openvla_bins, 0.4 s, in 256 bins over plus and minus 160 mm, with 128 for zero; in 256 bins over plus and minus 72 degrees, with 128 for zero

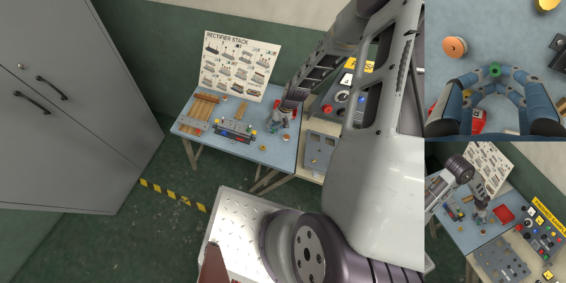R 329 -77 793, 0 48 88, -100 2 -1, 15, tips 18 -16 146, 18 16 146, -18 6 142, -18 -6 142. Camera 1502, 0 -48 -88

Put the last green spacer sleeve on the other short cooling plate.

107 103 88 128 131 134 0 128 128 128 128 128 128 128 128 129 128 128 129
